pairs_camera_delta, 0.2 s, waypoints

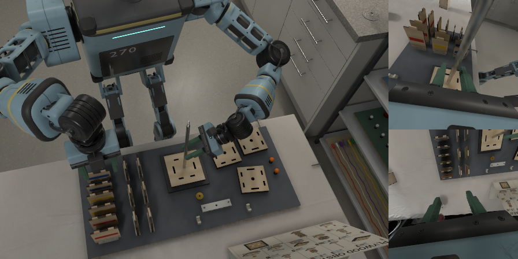R -230 100 863, -5 60 80, 93 -27 25, 60. L -26 78 1233, -85 44 28, -26 -83 50, 32. Base. Camera 1250, 7 -53 -84

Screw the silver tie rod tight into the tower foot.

R: position x=+0 y=+0 z=+0 | L: position x=+3 y=-27 z=-43 rotation rx=+0.4 ry=+2.2 rz=-1.3 | base forward=+0 left=+0 turn_left=+0.0
